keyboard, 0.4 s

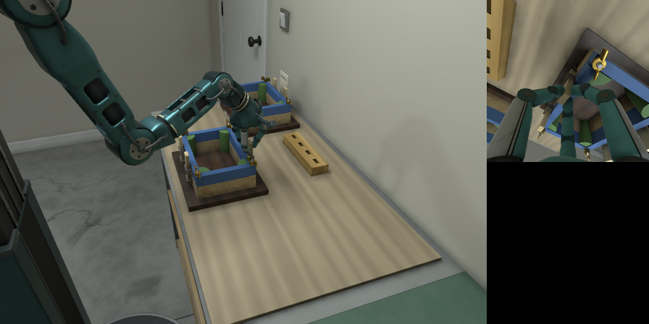R 7 572 931, 5 98 17, -94 10 -32, 12, tips 0 -16 152, 12 7 151, -12 7 151. Base. Camera 709, -1 56 83, 100 2 0

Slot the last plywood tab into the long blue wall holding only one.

> z7 thumb 0 -8 1 index 5 6 1 middle -4 5 1
